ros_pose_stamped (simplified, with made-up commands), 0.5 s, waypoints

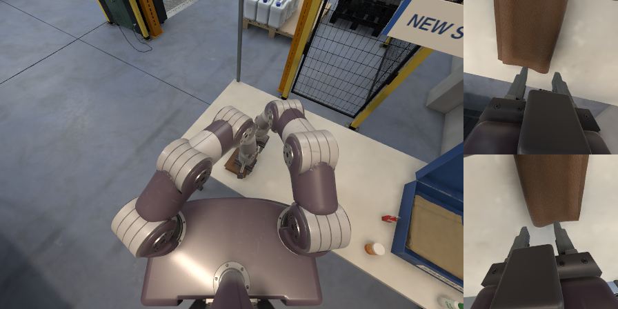R 507 -129 880, 1 4 -100, 49 87 4, 52. L 382 -61 879, 3 3 -100, -49 -87 -4, 52. Base. Head 0 62. Camera 8 -2 1749, 47 0 -88, 0 -100 0
right_pose: {position: {x: 0.5065, y: -0.1294, z: 0.8796}, orientation: {x: 0.253, y: 0.967, z: 0.020, w: 0.001}}
right_gripper: {position: 0.0518}
left_pose: {position: {x: 0.3821, y: -0.0612, z: 0.8789}, orientation: {x: -0.967, y: 0.253, z: -0.009, w: 0.020}}
left_gripper: {position: 0.0518}
base: {forward: 0.0000, left: 0.0000, turn_left: 0.000}
head: {pan: -0.001, tilt: 1.084}

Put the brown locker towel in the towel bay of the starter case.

right_pose: {position: {x: 0.5031, y: -0.1304, z: 0.8256}, orientation: {x: 0.243, y: 0.966, z: 0.088, w: 0.019}}
right_gripper: {position: 0.0547}
left_pose: {position: {x: 0.3832, y: -0.0658, z: 0.8259}, orientation: {x: -0.965, y: 0.245, z: -0.027, w: 0.086}}
left_gripper: {position: 0.0548}
base: {forward: -0.0001, left: -0.0002, turn_left: 0.000}
